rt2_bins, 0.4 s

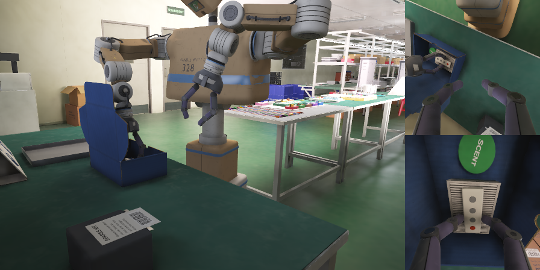R 429 -69 846, 6 22 -97, -97 25 0, 32, tips 0 -24 146, 0 24 147. L 372 156 1011, 14 -34 -93, -17 92 -36, 34, tips 0 25 146, 0 -25 147. Base. Camera 1079 651 1159, -81 -53 -23, -55 83 1

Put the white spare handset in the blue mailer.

0 128 130 170 129 130 124 164 128 123 128 128 133 128 159 127 151 65 183 171 186 128 128 128 128 128 128 128 128 128
